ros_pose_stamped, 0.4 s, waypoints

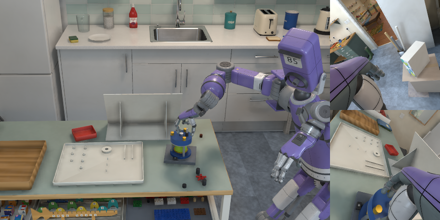R 505 -267 177, 0 0 -100, 76 -64 0, 52, tips 14 14 124, 24 81 125, 6 81 125, -10 40 64. L 362 385 397, 0 0 -100, -94 -34 0, 96, tips 15 12 123, 21 -106 124, 4 -106 125, -13 -107 122. Base. Camera 1018 1305 1169, -22 -86 -47, -97 24 2
right_pose: {position: {x: 0.5051, y: -0.2674, z: 0.1769}, orientation: {x: -0.907, y: -0.421, z: 0.000, w: 0.002}}
right_gripper: {position: 0.0520}
right_thumb: {thumb_x: 0.0144, thumb_y: 0.0139, thumb_z: 0.1239}
right_index: {index_x: 0.0241, index_y: 0.0806, index_z: 0.1252}
right_middle: {middle_x: 0.0061, middle_y: 0.0812, middle_z: 0.1250}
right_ring: {ring_x: -0.0099, ring_y: 0.0402, ring_z: 0.0636}
left_pose: {position: {x: 0.3617, y: 0.3848, z: 0.3969}, orientation: {x: -0.819, y: 0.573, z: -0.001, w: 0.001}}
left_gripper: {position: 0.0960}
left_thumb: {thumb_x: 0.0150, thumb_y: 0.0120, thumb_z: 0.1231}
left_index: {index_x: 0.0211, index_y: -0.1057, index_z: 0.1242}
left_middle: {middle_x: 0.0040, middle_y: -0.1062, middle_z: 0.1253}
left_ring: {ring_x: -0.0126, ring_y: -0.1069, ring_z: 0.1215}
base: {forward: 0.0000, left: 0.0000, turn_left: 0.000}

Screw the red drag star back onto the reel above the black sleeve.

right_pose: {position: {x: 0.4891, y: -0.1906, z: 0.1941}, orientation: {x: -0.850, y: -0.526, z: -0.002, w: -0.001}}
right_gripper: {position: 0.0584}
right_thumb: {thumb_x: 0.0152, thumb_y: 0.0101, thumb_z: 0.1239}
right_index: {index_x: 0.0241, index_y: 0.0837, index_z: 0.1252}
right_middle: {middle_x: 0.0061, middle_y: 0.0842, middle_z: 0.1250}
right_ring: {ring_x: -0.0099, ring_y: 0.0403, ring_z: 0.0658}
left_pose: {position: {x: 0.3615, y: 0.3851, z: 0.3971}, orientation: {x: -0.819, y: 0.573, z: -0.001, w: 0.001}}
base: {forward: 0.0000, left: -0.0001, turn_left: 0.000}
